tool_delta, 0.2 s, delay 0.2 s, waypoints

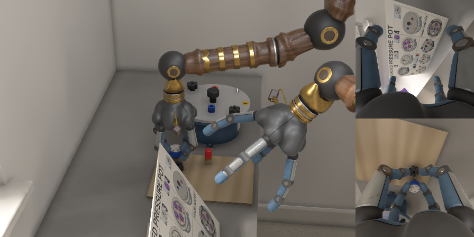R -27 998 1446, 0 100 0, -75 0 66, 44, tips 0 -31 179, 32 0 179, 0 32 179, -32 0 179. L 126 787 1076, -65 76 1, 45 36 82, 195, tips 0 110 179, 110 0 179, 0 -110 179, -110 0 179. Base. Camera 1078, -1 52 85, 100 2 0

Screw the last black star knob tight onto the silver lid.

R498498535500500501500t500499500i500500500m500500500r500500500 L500501500r500500500 B499500500
